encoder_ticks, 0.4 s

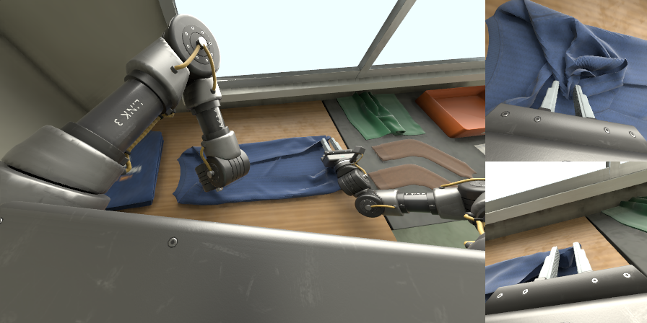R joints 55 52 -122 105 67 -30 -123, 570 -316 53, 97 19 -17, 19 -98 0, 28. L joints 97 -14 -139 133 -73 -38 71, 384 129 30, 44 11 -89, 22 -97 0, 28. Torso joints 733. Base. Head 6 60. Camera 116 6 612, 49 5 -87, 10 -99 0
2671,2642,655,3242,2805,1705,644,28,3155,1883,463,3562,1223,1616,2861,28,733,0,0,2048,2113,2733

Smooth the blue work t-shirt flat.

2650,2660,676,3268,2802,1711,622,40,3157,1911,486,3568,1249,1634,2818,40,734,0,0,2048,2112,2733
